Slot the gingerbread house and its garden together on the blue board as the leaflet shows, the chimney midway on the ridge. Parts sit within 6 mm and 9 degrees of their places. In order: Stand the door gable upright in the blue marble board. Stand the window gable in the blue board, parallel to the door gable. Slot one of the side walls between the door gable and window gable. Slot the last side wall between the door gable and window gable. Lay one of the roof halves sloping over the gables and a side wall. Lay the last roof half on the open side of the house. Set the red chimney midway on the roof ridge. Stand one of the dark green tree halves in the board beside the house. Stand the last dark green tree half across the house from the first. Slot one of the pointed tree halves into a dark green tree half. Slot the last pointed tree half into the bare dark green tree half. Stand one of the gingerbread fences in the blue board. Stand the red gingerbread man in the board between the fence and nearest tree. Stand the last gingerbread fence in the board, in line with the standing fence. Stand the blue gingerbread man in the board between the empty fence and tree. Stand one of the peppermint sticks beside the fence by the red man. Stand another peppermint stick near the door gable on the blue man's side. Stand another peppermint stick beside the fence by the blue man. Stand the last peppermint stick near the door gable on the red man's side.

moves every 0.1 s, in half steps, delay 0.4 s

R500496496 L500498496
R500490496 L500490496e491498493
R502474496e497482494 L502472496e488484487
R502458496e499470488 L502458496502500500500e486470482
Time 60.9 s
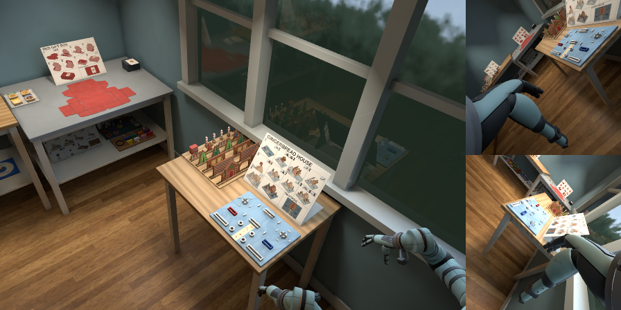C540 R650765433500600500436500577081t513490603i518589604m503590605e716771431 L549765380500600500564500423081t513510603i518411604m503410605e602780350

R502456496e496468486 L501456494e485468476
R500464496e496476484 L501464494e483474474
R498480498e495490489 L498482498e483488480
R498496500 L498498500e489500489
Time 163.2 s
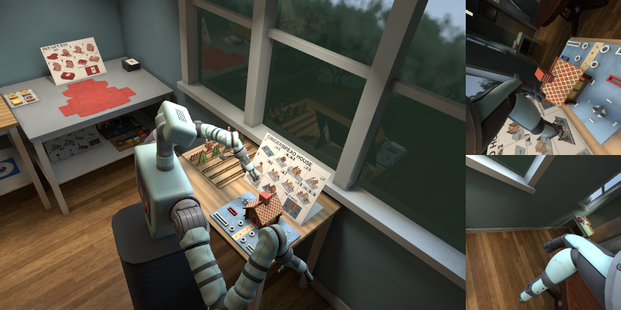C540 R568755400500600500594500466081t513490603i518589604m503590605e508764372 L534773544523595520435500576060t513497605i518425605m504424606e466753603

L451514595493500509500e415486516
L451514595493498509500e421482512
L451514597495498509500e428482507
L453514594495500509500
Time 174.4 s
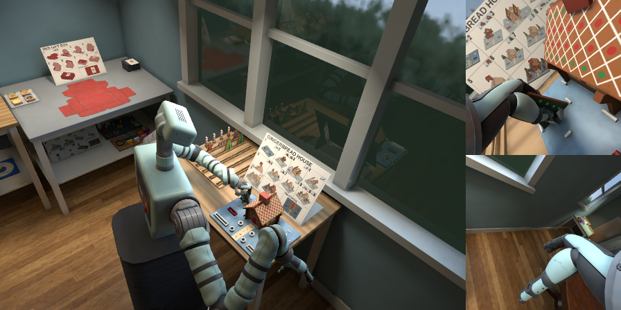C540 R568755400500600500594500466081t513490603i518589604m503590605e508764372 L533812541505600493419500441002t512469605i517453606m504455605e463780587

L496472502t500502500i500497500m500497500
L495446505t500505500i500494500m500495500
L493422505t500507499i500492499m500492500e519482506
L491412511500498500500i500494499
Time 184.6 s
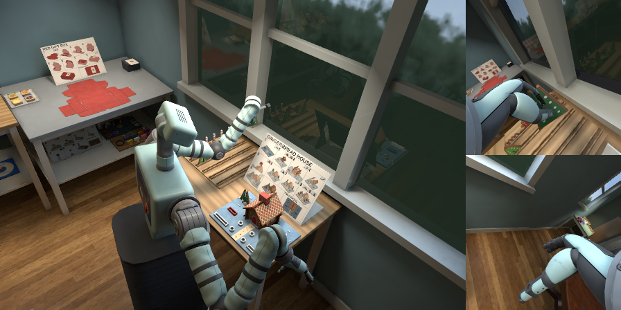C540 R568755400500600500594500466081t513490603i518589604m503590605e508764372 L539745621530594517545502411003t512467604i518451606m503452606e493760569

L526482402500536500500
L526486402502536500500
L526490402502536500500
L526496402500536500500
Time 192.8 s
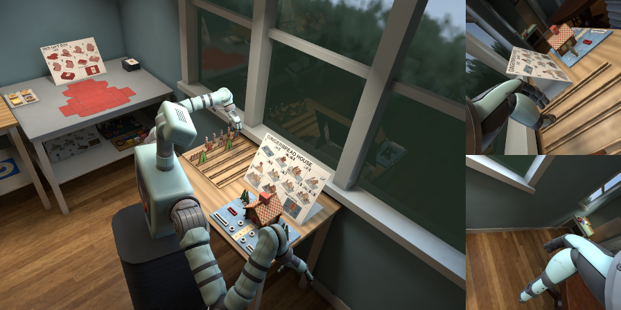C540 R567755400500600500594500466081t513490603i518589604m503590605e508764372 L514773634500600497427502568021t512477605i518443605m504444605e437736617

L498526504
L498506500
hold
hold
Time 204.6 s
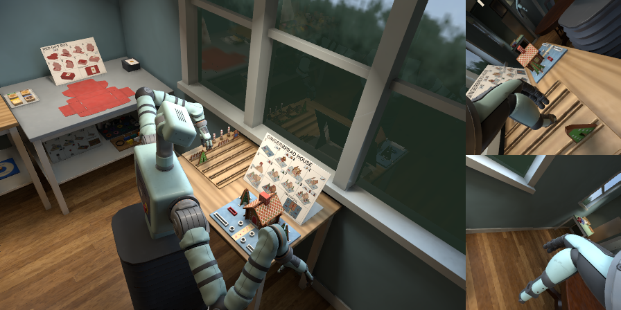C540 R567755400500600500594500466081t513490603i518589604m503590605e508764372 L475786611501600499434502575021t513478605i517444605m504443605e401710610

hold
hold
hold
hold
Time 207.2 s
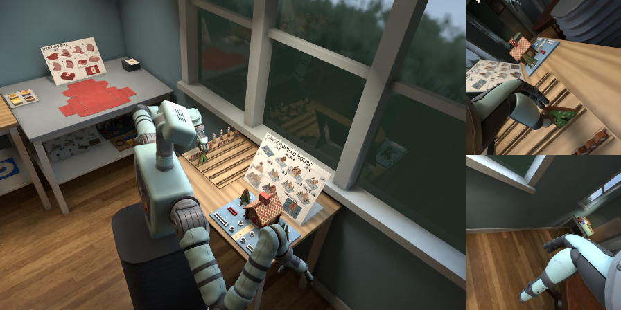C540 R567755400500600500594500466081t513490603i518589604m503590605e508764372 L472798615500600500434500575021t513478605i517444605m504443605e392738609

hold
Lt500494500
Lt501493500i500503500m500504501
Lt501493499i500503500m501504500
Lt501494499i500503500m501504500
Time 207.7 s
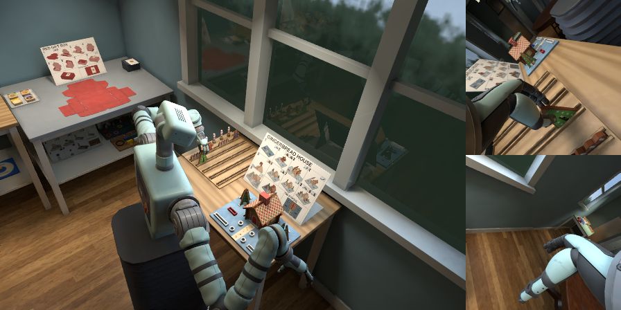C540 R567755400500600500594500466081t513490603i518589604m503590605e508764372 L472799615500600500434500575020t513477605i518444605m503444605e393738609

Li500503500m500505499
Lt500496500i500503500
Lt500494499i499503500m500504500
Lt500491498i499503500m500505500
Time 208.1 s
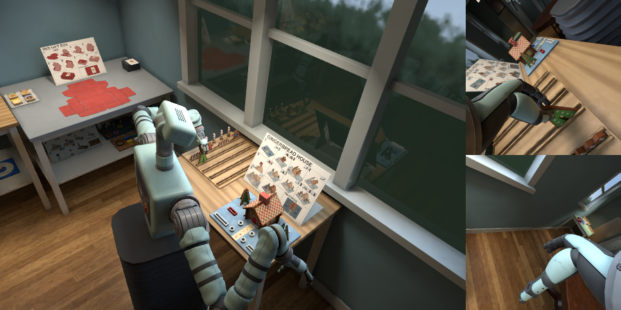C540 R567755400500600500594500466081t513490603i518589604m503590605e508764372 L472799615500600500434500575008t513469605i518449605m503449606e393738609

Lt499492498i499503500m501505499
Lm501506498
Lt498495498i500505499
L500486500
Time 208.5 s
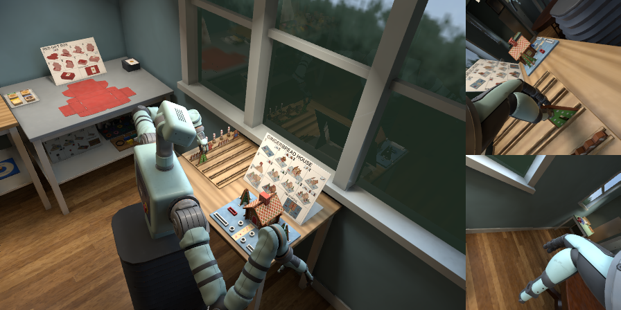C540 R567755400500600500594500466081t513490603i518589604m503590605e508764372 L472799615500600500434500575004t514468605i518451606m503451606e393738609

L500472500
L498464498
L498464498
L498476498
L498490498
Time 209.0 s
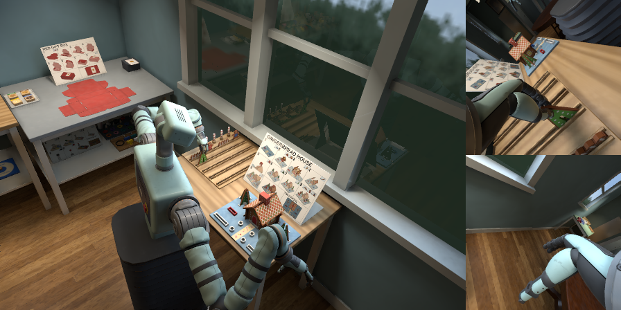C540 R567755400500600500594500466081t513490603i518589604m503590605e508764372 L472798615500600500434500575003t513468605i518452606m504452607e393737609

hold
hold
L502474496
L508448487
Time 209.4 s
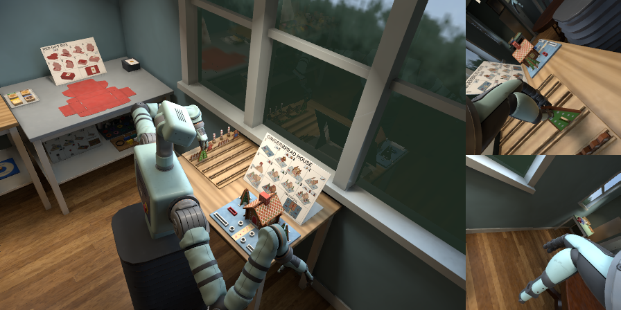C540 R567755400500600500594500466081t513490603i518589604m503590605e508764372 L472792614500600500434500575003t512469605i518453606m504453607e392733609

L521434471
L533428458
L546430444
L553436435498500500500
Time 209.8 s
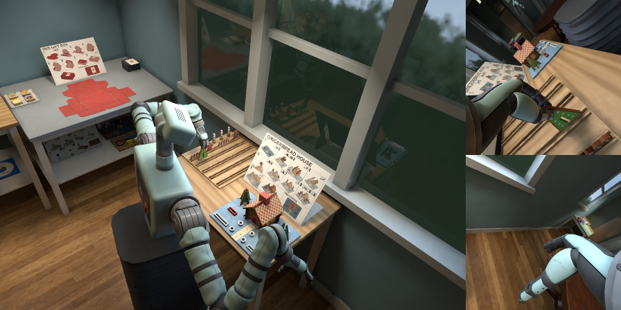C540 R567755400500600500594500466081t513490603i518589604m503590605e508764372 L472788614500600500434500575003t512469605i518453606m504453607e392732609

L556440431e542478513
L558444430498500498500e543516519
L560450428
L562454426
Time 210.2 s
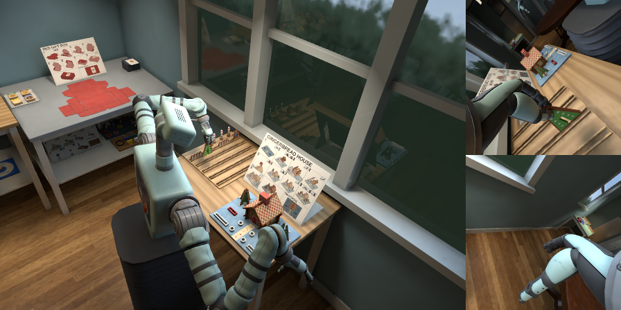C540 R567755400500600500594500466081t513490603i518589604m503590605e508764372 L481774604500600501434499575003t512469605i518453606m504453607e396722610

L562456426498502498500
L563458424
L563460422498500496500
L563462422
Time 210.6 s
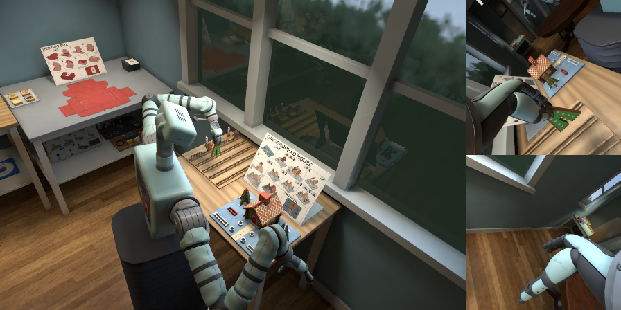C540 R568755400500600500594500466081t513490603i518589604m503590605e508764372 L493763589500600500434500575003t512469605i518453606m504453607e406722614

L563466422
L563468422498500498500
L565470422
L565472422498500496500
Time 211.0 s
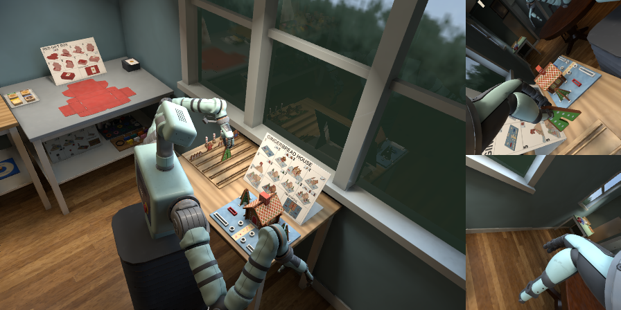C540 R568755400500600499594500466081t513490603i518589604m503590605e508764372 L508754572500600499434501575003t512469605i518453606m504453607e426729618

L565476422
L565480420
L565482420498502496500
L565484422
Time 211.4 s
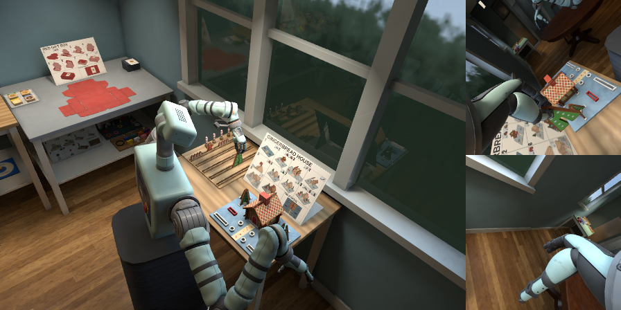C540 R568755400500600499594500466081t513490603i518589604m503590605e508764372 L520749557500600499434501575003t512469605i518453606m504453607e449729615

L565488422
L565492422
L567496421
L567500421498500496500e567506421
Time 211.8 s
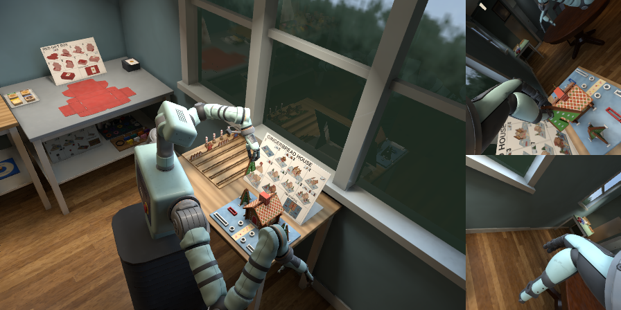C540 R568755400500600500594500466081t513490603i518589604m503590605e508764372 L537744537502600498435503576003t512469605i518453606m504453607e470727605

L565506422
L565514422
L563524424
L562536428
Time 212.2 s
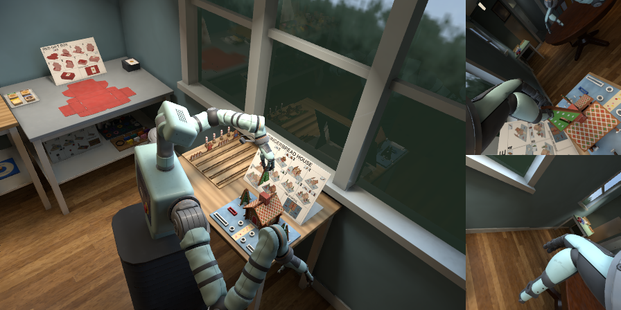C540 R568755400500600500594500466081t513490603i518589604m503590605e508764372 L552743520502600498435503576003t512469605i518453606m504453607e487724591

L557552435
L550564444e521526425
L535574459e511532444
L521578475e504542463
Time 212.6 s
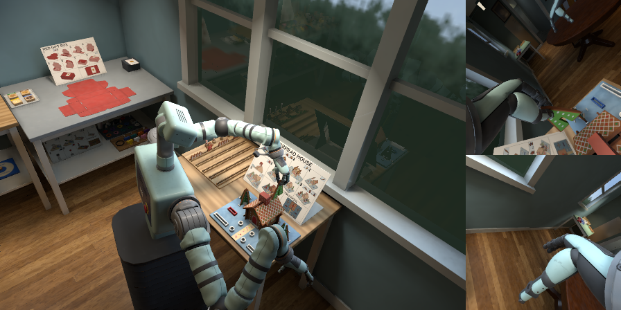C540 R568755400500600500594500466081t513490603i518589604m503590605e508763372 L564746504502600497435503576003t512469605i518453606m504453607e499725572

L509570489498500498500e501542478
L502554498
L498528500
L496508500
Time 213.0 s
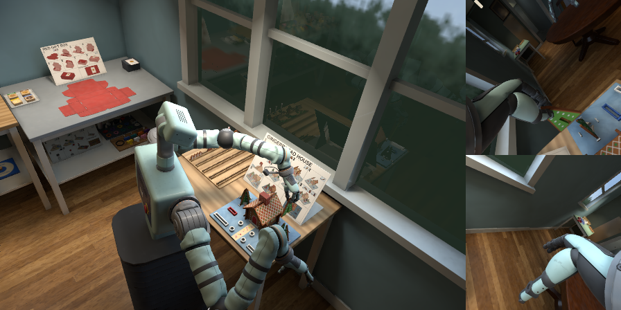C540 R568755399500600500594500466081t513490603i518589604m503590605e508763372 L576762491502600497435504576003t512469605i518453606m504453607e504730556

hold
hold
hold
hold
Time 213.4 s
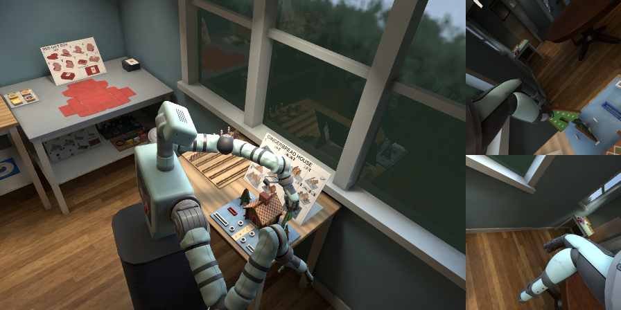C540 R568755400500600500594500466081t513490603i518589604m503590605e508763372 L577771490503600496435505576003t512469605i518453606m504453607e504736553

hold
L496496502
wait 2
L494508503500500498500
L492520503498500498500
L494528503
L498536502
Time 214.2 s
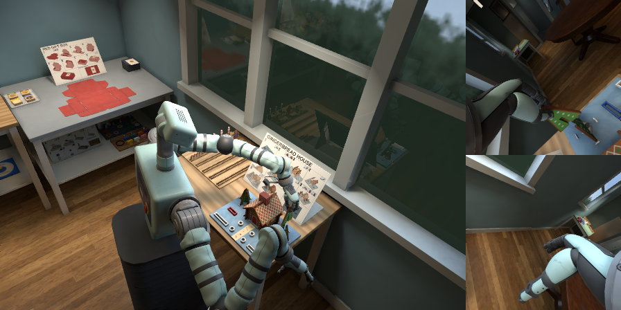C540 R568755400500600500594500466081t513490603i518589604m503590605e508763372 L577772490503600496435505576003t512469605i518453606m504453607e503737554

L498544500
L496550500
L496552500
L498550500
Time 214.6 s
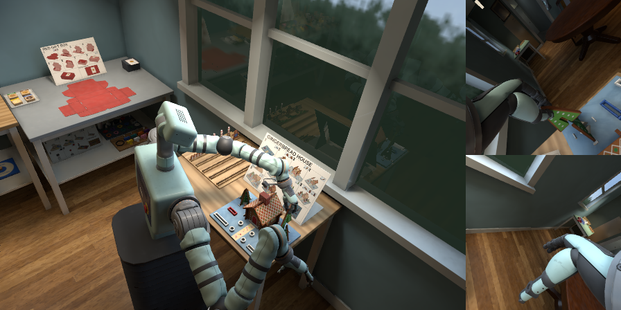C540 R568755400500600500594500466081t513490603i518589604m503590605e508763372 L576776490504600495435506576003t512469605i518453606m504453607e503740555

L498544500500500498500
L496536500
L496518500
hold
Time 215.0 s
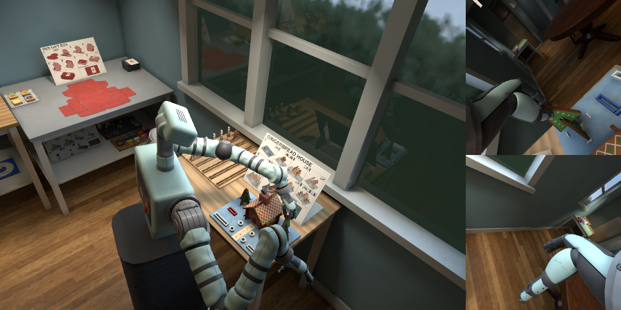C540 R568755399500600500594500466081t513490603i518589604m503590605e508763372 L577787490503600495435506576003t512469605i518453606m504453607e502746553

hold
hold
Lt499494498i500502499m500503499
Lt500498500i500501500m500501500
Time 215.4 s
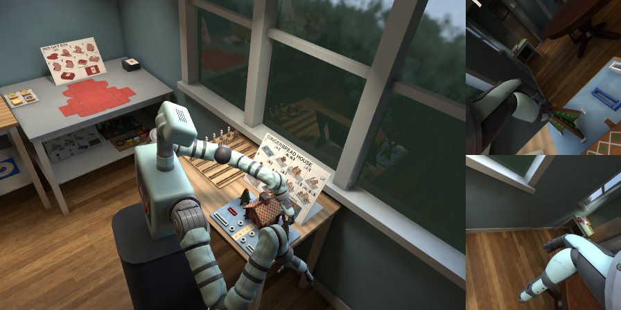C540 R568755400500600500594500466081t513490603i518589604m503590605e508763372 L577795490504600495435506576003t512469605i518453606m504453607e501750552

Lt500501500i500499500m500499500
L496494502t500501500i500499500m500498500
L496480502t500502500i500498500m500497500
L498462500t500502500i500497500m500497500
L496456500t500505500i500494500m500494500
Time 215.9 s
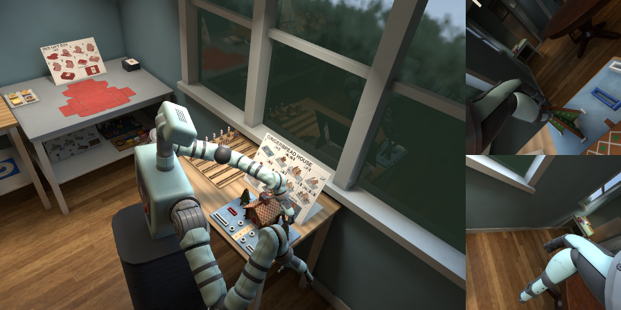C540 R568755400500600500594500466081t513490603i518589604m503590605e508763372 L577795490504600495435506576004t512469605i518452606m504453607e501750552

L496458500t500507499i500492499m500492499
L496474500i500494499m500494499
hold
Lt500501500i500499500
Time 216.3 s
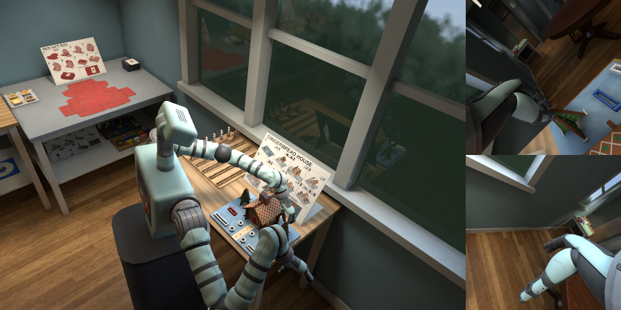C540 R568755400500600500594500466081t513490603i518589604m503590605e508763372 L577792490504600495435506576008t512471605i518451606m504451607e501749553

L498496502
L497492504
L495474513
L493456527
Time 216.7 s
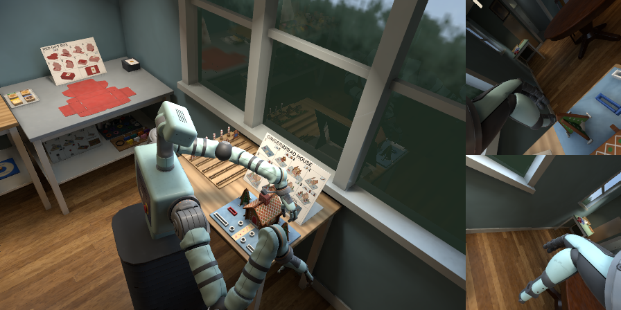C540 R568755400500600500594500466081t513490603i518589604m503590605e508763372 L577787490504600495435506576021t512478605i518444605m504444606e502746553

L488452554e496476547
L485458578
L481466595
L478474603502500498500
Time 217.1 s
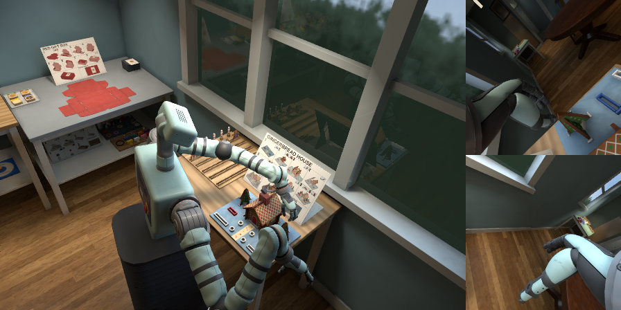C540 R568755399500600500594500466081t513490603i518589604m503590605e508763372 L577784491504600495435506576022t512478605i518443605m504443606e502745555

L476480604505500495500
L472486604507500495500
L468490603505500495500
L466496603507500495500
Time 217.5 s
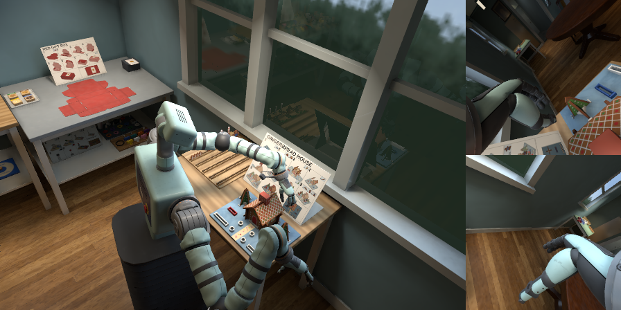C540 R568755400500600500594500466081t513490603i518589604m503590605e508763372 L574776506505600495435507576022t512478605i518443605m504443606e499742568

L462498603507500495500
L458500602507500493500
L454502598509500493500
L451504597509500493500
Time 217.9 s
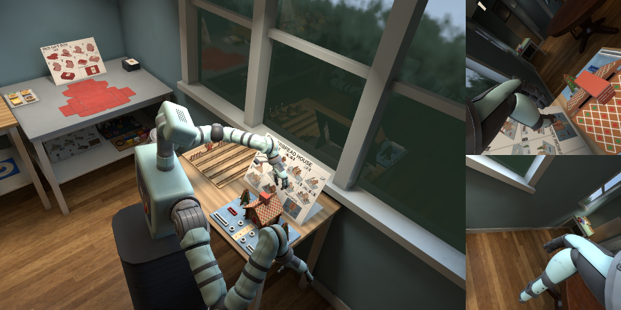C540 R568755400500600500594500466081t513490603i518589604m503590605e508764372 L569773529509600499435506576022t512478605i518443605m504443606e490742585

L447504593509500493500
L442506590511498491500
L440508588511498491500
L436510586511500491500
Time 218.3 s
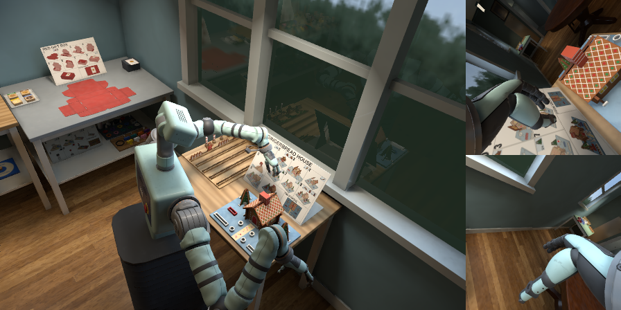C540 R568755400500600500594500466081t513490603i518589604m503590605e508764372 L561773551514599505435505576022t512478605i518443605m504443606e477744599

L429512581511500491500
L427514577511498491500
L422514572511498491500
L418516568511500491500
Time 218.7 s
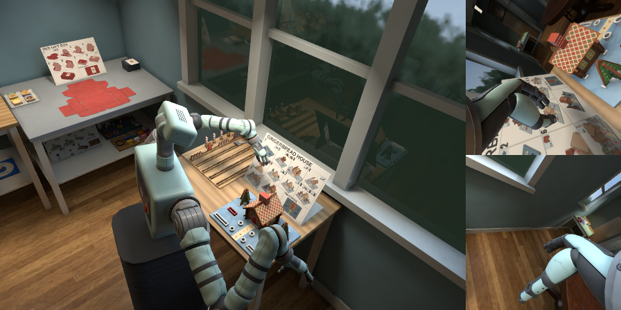C540 R568755400500600500594500466081t513490603i518589604m503590605e508764372 L550775571521597513435504576022t512478605i518443605m504443606e459745610

L415518563511500491500
L412518559511500493500
L410518555509498493500
L407520550509498491500
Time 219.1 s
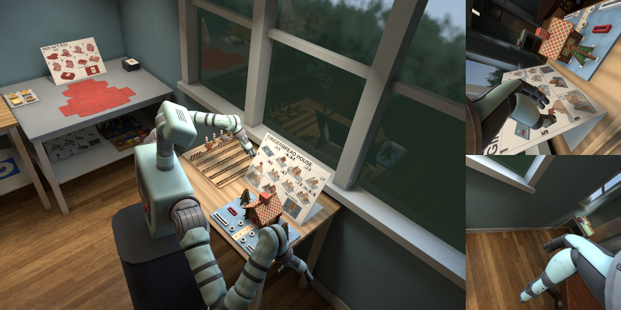C540 R568755400500600500594500466081t513490603i518589604m503590605e508764372 L534778589529593521435503576022t512478605i518443605m504443606e438744616

L405522544509500491500
L404522540509500493500
L417520530509500493500e450416474
L432520520507500495500e461440477
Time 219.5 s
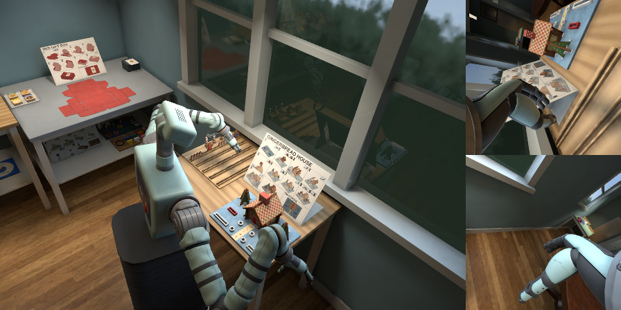C540 R567755400500600500594500466081t513490603i518589604m503590605e508764372 L515783603535589528435502576022t512478605i518443605m504443606e414737616

L440518517506500497500e451498478
L426520519505500495500e417554466
L406524523507498493500e397578448
L394528523509498493500
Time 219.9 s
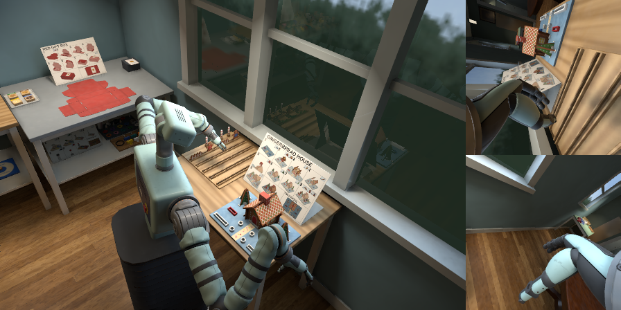C540 R567755400500600500594500466081t513490603i518589604m503590605e508764372 L496787611542584534435502576022t512478605i518443605m504443606e398721611

L394530519509498495500
L403536514505498495500
L414538508504500498500e443550430
L440538507502500500500e468534454
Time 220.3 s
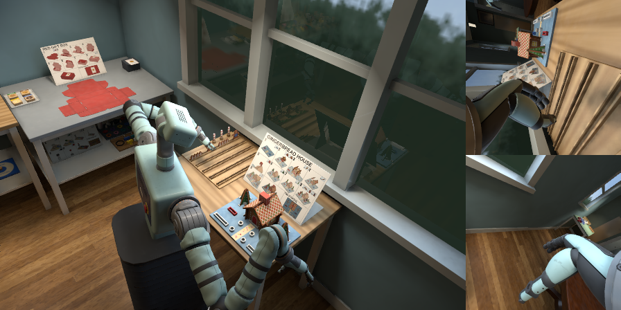C540 R568755400500600500594500466081t513490603i518589604m503590605e508764372 L481792616545581538434501575022t512478605i518443605m504443606e381729603

L471538508e489526479
L491528505
hold
hold
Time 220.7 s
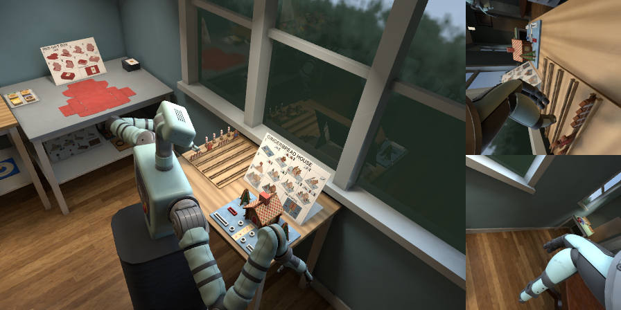C540 R567755400500600500594500466081t513490603i518589604m503590605e508764372 L459799620548577542434500575022t512478605i518443605m504443606e364743587

hold
hold
hold
hold
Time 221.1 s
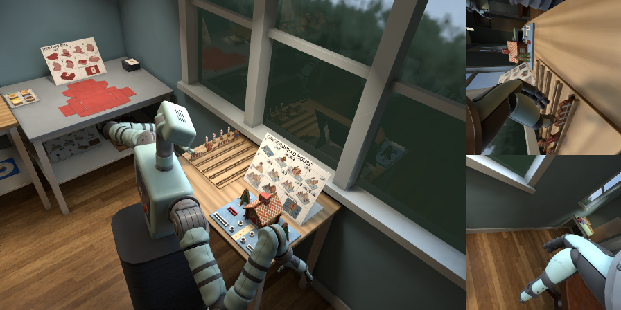C540 R567755400500600500594500466081t513490603i518589604m503590605e508764372 L455805621548577542434500575022t512478605i518443605m504443606e363747584

L502498500
hold
hold
L511516509502500500500
L523534519
